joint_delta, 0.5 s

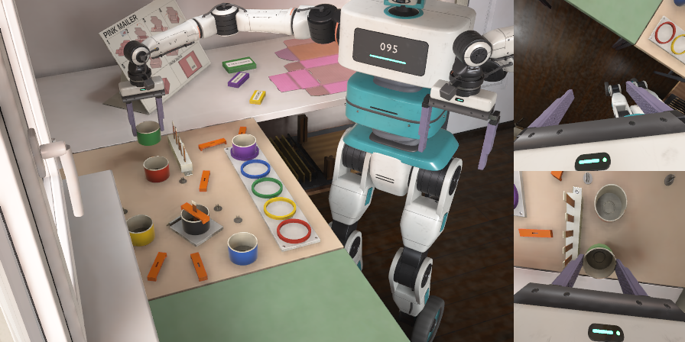R joints 69 80 -75 58 -90 83 -75, 389 -675 93, 0 0 -100, 80 -61 0, 74. L joints -25 130 42 119 -54 81 -131, 358 257 298, 0 0 -100, 0 -100 0, 128. Torso joints 383. Base. Camera 1559 535 1079, -67 -46 -58, -55 84 -3

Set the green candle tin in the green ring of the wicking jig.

R542568547769492598703494 B500500500
